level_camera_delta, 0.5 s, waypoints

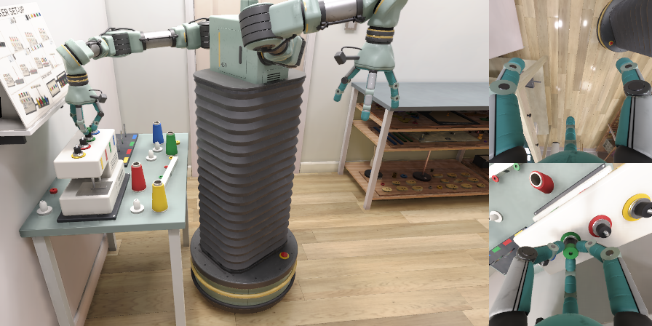R -510 445 1078, 0 100 0, -80 0 -61, 22, tips 0 -19 147, 16 9 147, -16 10 147. L 312 259 836, 0 100 0, -67 0 74, 142, tips 0 82 147, 71 -41 147, -71 -41 147. Base. Camera 698, 2 46 89, 100 -3 0

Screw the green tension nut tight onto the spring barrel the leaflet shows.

R500500500500523501481t500523487i472484480m526485481 L500500500500500500500 B500500500
